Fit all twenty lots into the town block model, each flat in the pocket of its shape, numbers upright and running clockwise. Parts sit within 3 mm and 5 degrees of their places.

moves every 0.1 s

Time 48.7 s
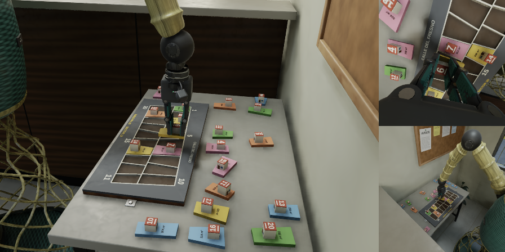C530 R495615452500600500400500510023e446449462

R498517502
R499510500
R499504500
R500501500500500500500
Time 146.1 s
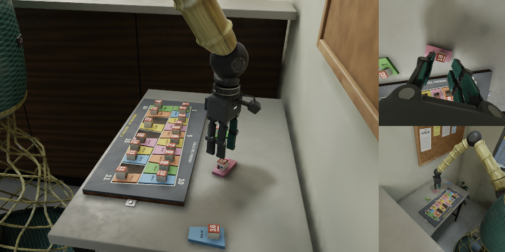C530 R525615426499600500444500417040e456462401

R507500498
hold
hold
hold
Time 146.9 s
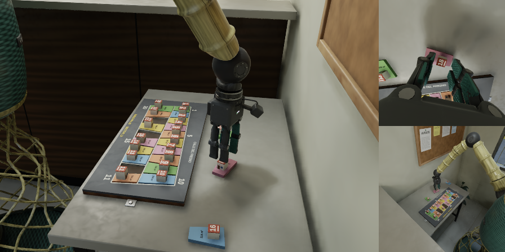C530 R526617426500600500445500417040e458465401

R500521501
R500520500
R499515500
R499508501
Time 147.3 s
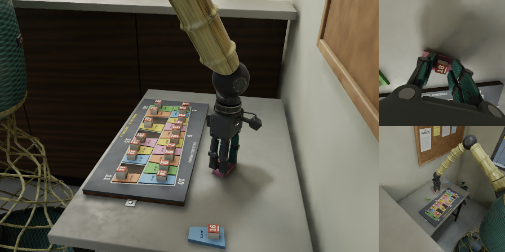C530 R526626426500600500444500417040e462470403

hold
hold
R500499500500500500460
R500500500
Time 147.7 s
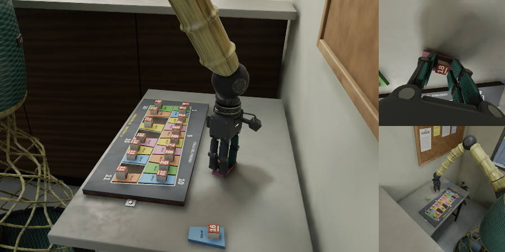C530 R526627426500600500444500417030e462471403

hold
hold
hold
hold
R499494501
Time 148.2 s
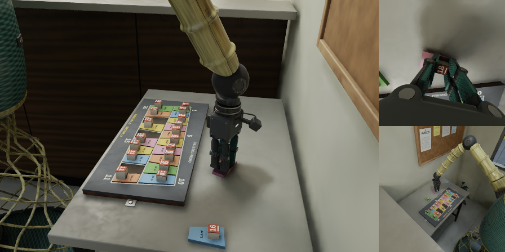C530 R526627426500600500444500417023e462471403

R498487502e493491496
R493476509500504500500e488481501
R485469518500509500500e484472513
R474472531500516500500e484467531
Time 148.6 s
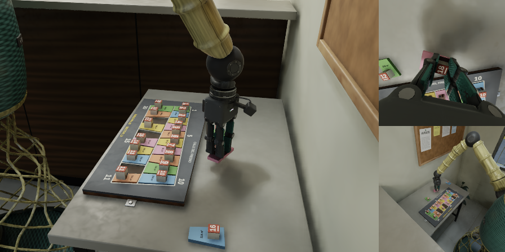C530 R523618430500600500439500421023e458463405

R465482542500522500500e486469545
R461491547499524500500e489475553
R460497547500524501500e490480555
R460500547500524501500e489484556
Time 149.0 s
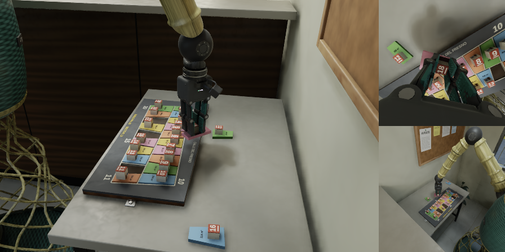C530 R504613452500600500413500451023e452451428

R460500547500525501500
R460499547500525500500
R460499548501524500500
R460500548501524500500
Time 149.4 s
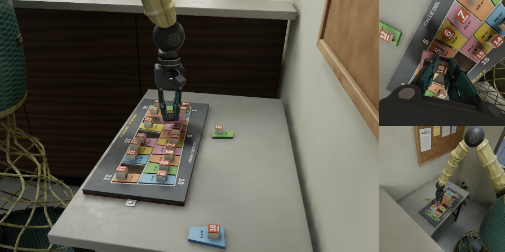C530 R489613470501600500402501482023e444445454

R462500546500524501500
R467502538500520501500
R474505530501515500500
R486513517501509500500
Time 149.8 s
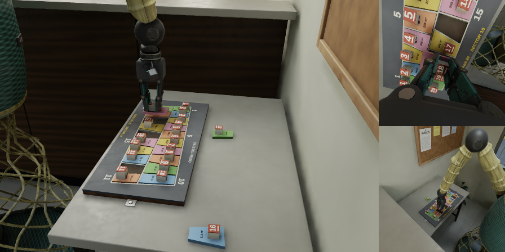C530 R473615487501600499401501515023e436444473

R496519506
R500517502
R500510501
R499504500
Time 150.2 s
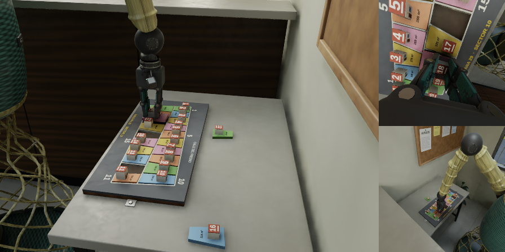C530 R473621488500600500401500516023e440449476

hold
hold
R501502500501500500500
R501505500
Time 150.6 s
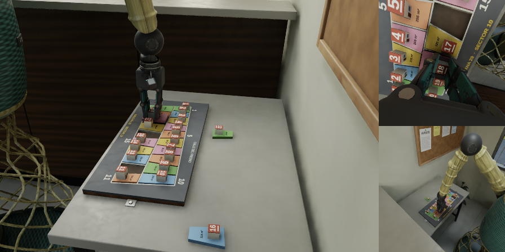C530 R473622488500600501401500516023e441449476

R501507500501500499500
R501507500
R500506500
R500506500
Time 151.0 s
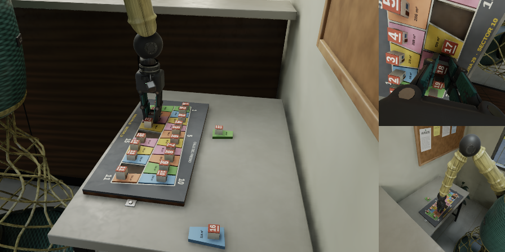C530 R473624488501600501401501516023e442451476

hold
hold
R501502500500500500517
hold
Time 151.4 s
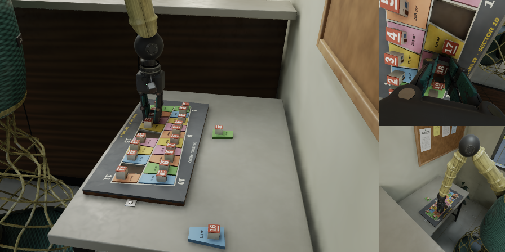C530 R473625488501600501401501516033e443452476

hold
hold
R499499500
hold
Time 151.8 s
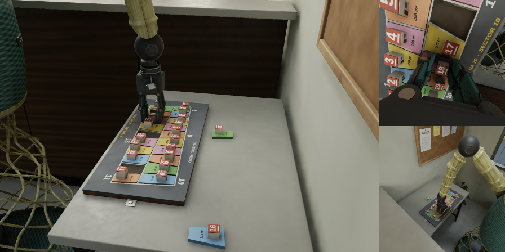C530 R473625488501600501401501516040e444452476

hold
R500494500
R500486500e492489494
R500476500e486482491
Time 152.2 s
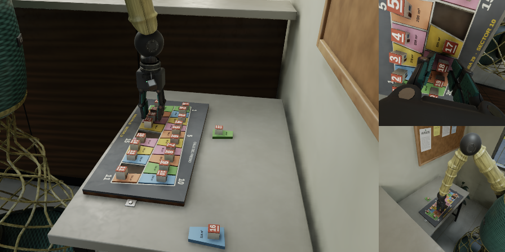C530 R473621488501600501401501516040e442450475

R503472499e482479490
R514478496
R527488492
R540497488500499501500
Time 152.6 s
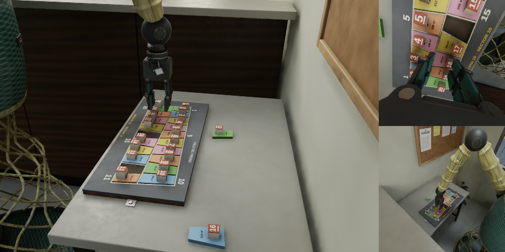C530 R482613486501600501401501515040e438444470

R548501485
R551502483499499500500
R551502483e522516485
R551502484499499499500
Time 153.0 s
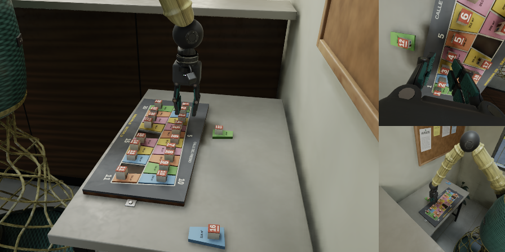C530 R504614479500600500401500514040e447451462

R551502484500499500500
R549502485500499500500
R545502486500499499500
R531501491
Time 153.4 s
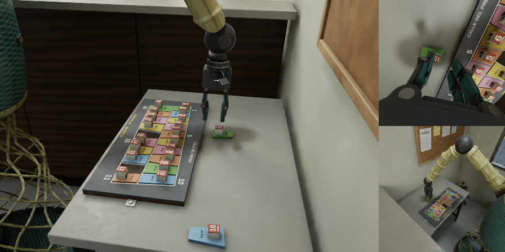C530 R525614472499600501401499512040e456459456

R517500495
R506500498
hold
hold
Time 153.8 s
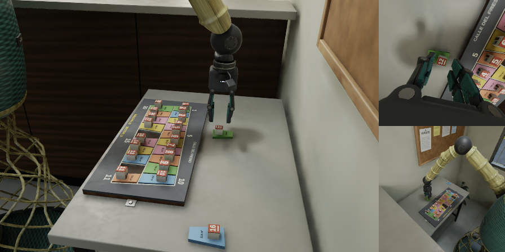C530 R527615471500600501401500512040e458461455

hold
R499502501
R499506501
R499513501
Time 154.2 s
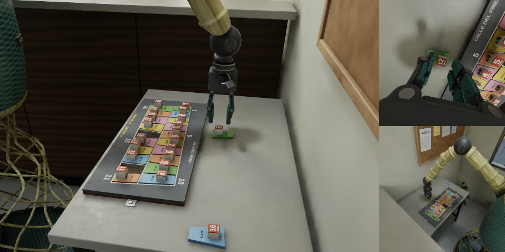C530 R527616472500600500401500512040e459462456

R499519501e508513501
R499521501e509514501
R500519500e509514502
R500514500e507510502
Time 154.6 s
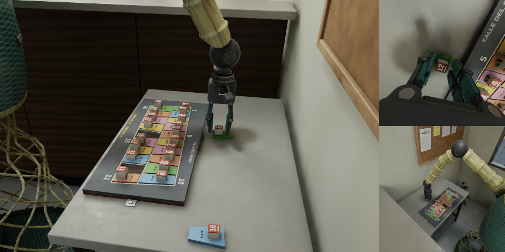C530 R527625472500600500401500512040e462468456

R499508500e504506501
R499503500e501502500
Re500501500
hold
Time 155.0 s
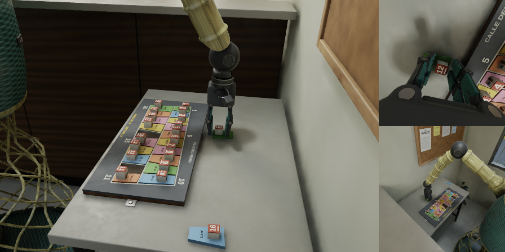C530 R527627472500600500401500512040e463469457

R500500501499500500460
hold
hold
hold
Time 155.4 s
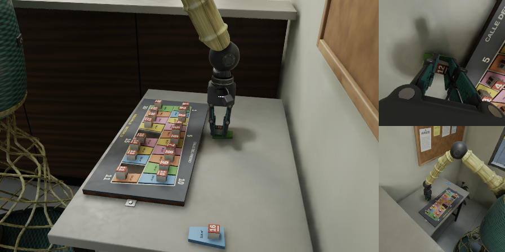C530 R527627472500600500401500512023e463469458

hold
hold
R500500500
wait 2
R499494500
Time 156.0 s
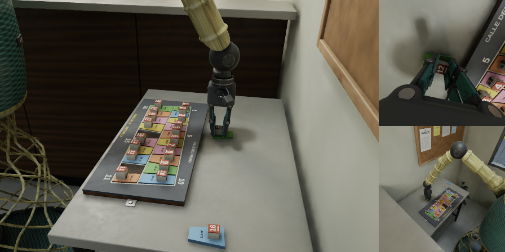C530 R527627472500600500401500512023e463469458

R498487499
R492476494e489480490
R483468487
R470473477500501500500
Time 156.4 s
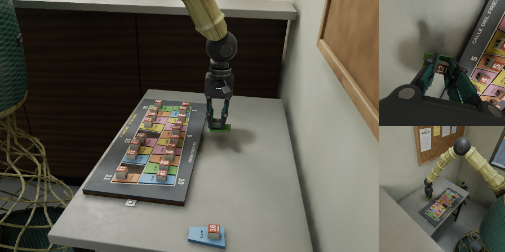C530 R524618469501600500401501512023e458461454

R460483470
R455492467
R454497465500501501500
R454500465
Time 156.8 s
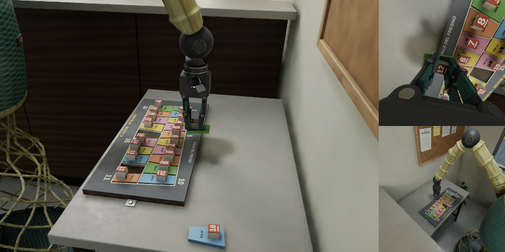C530 R507613456501600500401501513023e450449446

R454500464e487485474
R454499465
R453499465500501501500
R453499465
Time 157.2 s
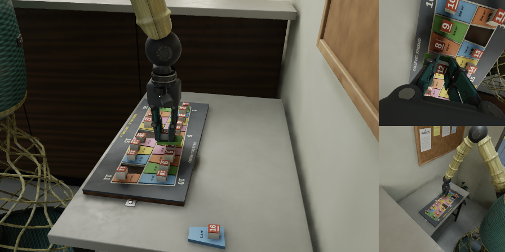C530 R487613440501600500401501514023e444443434

R454500465
R457502467499501501500
R462505471
R474513481
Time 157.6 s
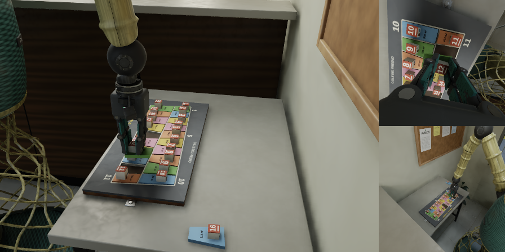C530 R466614424500600501401500516023e440440424

R487519490
R496517496
R500511500
hold
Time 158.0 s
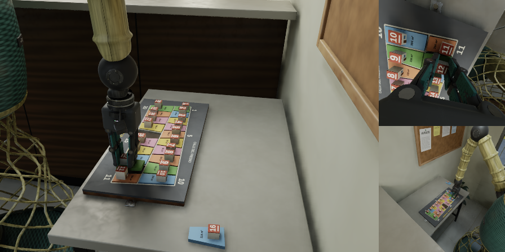C530 R462621421499600500401499516023e445445423

hold
hold
R500500500
hold
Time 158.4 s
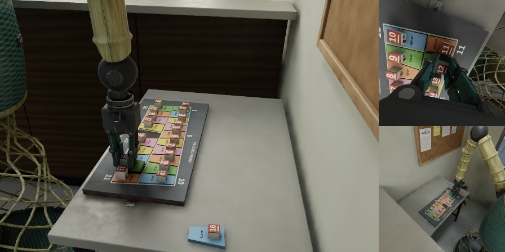C530 R462621421500600500401500516023e446445423

R500502500
R501505501
R501507501
R500507500
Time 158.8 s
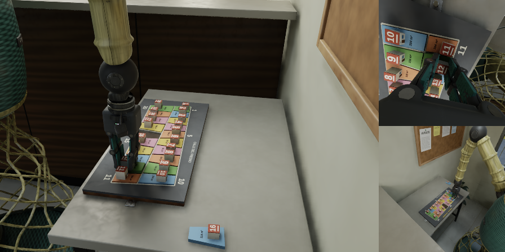C530 R463623421500600500401500516023e447447423

R499506500
R500505500
hold
hold
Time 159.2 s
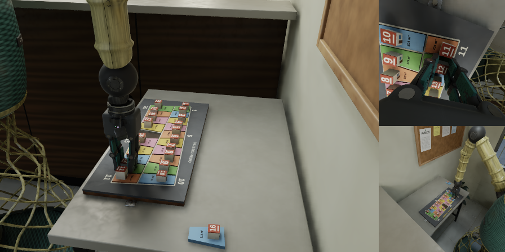C530 R462625421500600500401500516023e449448423

R500502500500500500517
hold
hold
hold
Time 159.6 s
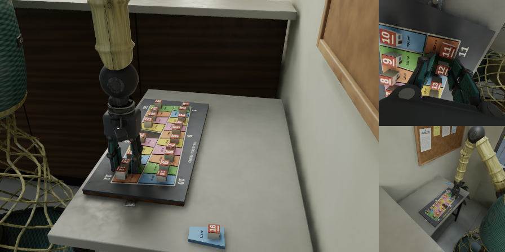C530 R463626421500600500401500516040e449449423

hold
hold
hold
R500494500
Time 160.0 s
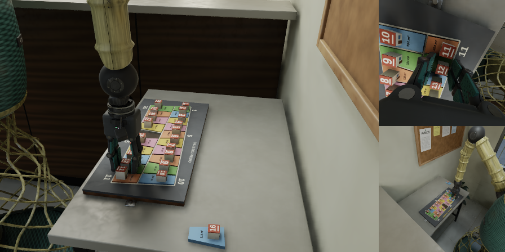C530 R462625421500600500401500516040e449449423

R500486500
R500476500
R503471498
R512478489e481484487
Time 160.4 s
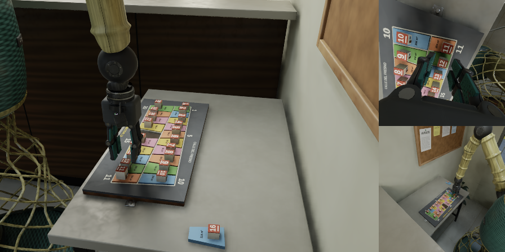C530 R464615420500600500401500516040e441441422

R522489478500499500500
R533497466500498500500
R540500459
R541501458500499500500
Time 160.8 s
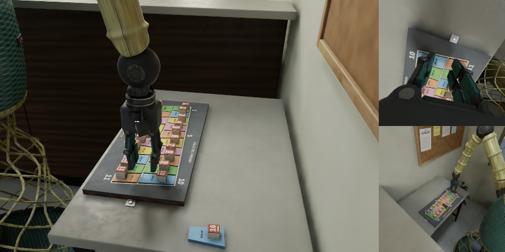C530 R476613407500600500401500514040e439442410

R541502458500498500500
R542502457499498500500e506517468
R543502456499498499500e506518469
R542501457e507519471
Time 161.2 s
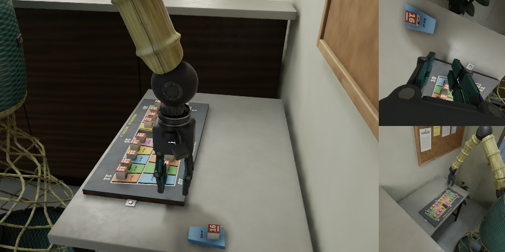C530 R498614386500600500401500511040e442449394

R541501458499498499500
R540501459
R536502463500498500500
R525501474
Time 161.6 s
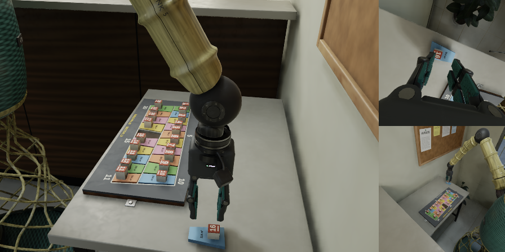C530 R514615369499600501400499508040e445459383

R514500486
R505499496
R501498501499500499500
hold
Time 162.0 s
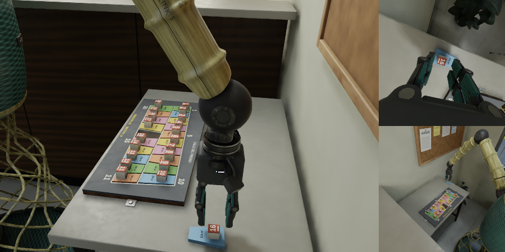C530 R517615367500600500400500508040e446461381

hold
R499503501
R499506501
R499512502e504509496
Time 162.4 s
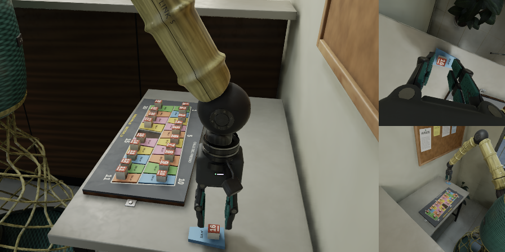C530 R516617367500600500400500508040e447462381

R499518501500501500500
R499522500
R500521500
R499514501
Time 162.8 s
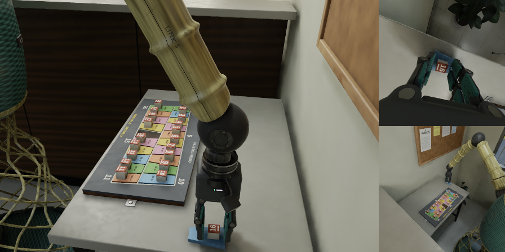C530 R516626367499600500400499509040e451468380

R499507501
hold
hold
R500500500500500499460
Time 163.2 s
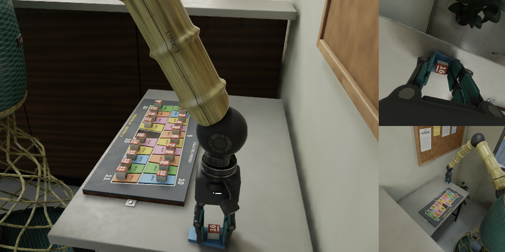C530 R516627367500600500400500509040e452469380

hold
hold
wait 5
R499499501
hold
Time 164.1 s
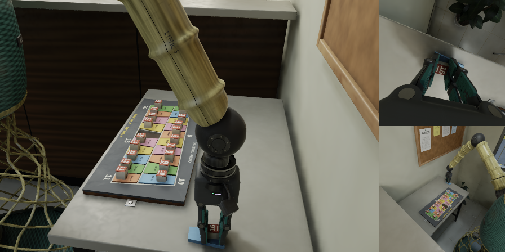C530 R516627367501600500400501509023e452469380

hold
R500493501
R499486502500498500500
R495475510500492500500
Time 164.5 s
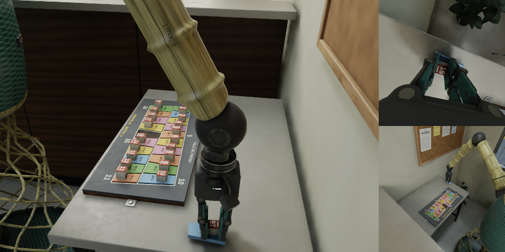C530 R516623367501600500400501506023e450467380

R491468519500484500500
R485473533500472501500e482476503
R479483544500462501500e484481501
R477492549500457500500e488485503
